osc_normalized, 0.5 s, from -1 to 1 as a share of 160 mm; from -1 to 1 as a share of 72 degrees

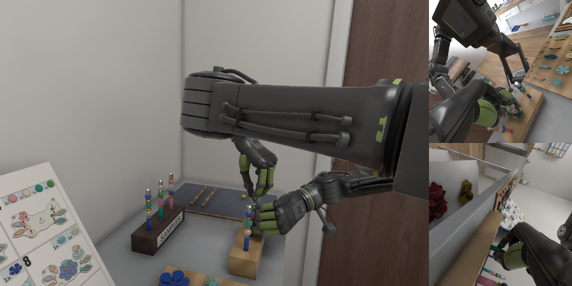R 486 251 70, 47 80 -37, -87 50 0, 0, tips 17 38 124, 16 54 125, 7 45 63, -10 43 56, -22 42 51. L 491 246 154, 0 -1 -100, 85 53 -1, 0, tips 16 -40 123, 25 -57 126, 6 -49 124, -10 -43 56, -22 -42 51. Base. Camera -65 479 404, 95 -22 -21, -22 -97 3

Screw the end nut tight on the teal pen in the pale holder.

[0.000, 0.000, 0.000, 0.000, 0.000, 0.000, 1.00, -0.005, -0.001, -0.006, 0.000, 0.000, 0.000, 0.000, 0.000, 0.000, 0.000, 0.000, 0.000, 0.000, 0.000, 0.000, 0.004, -0.003, 0.003, -0.002, 0.000, -0.132, 1.00, 0.010, -0.001, 0.003, 0.004, -0.012, 0.006, -0.001, 0.024, -0.012, 0.000, 0.000, 0.000, 0.000, 0.000, 0.000, 0.000, 0.000, 0.000]
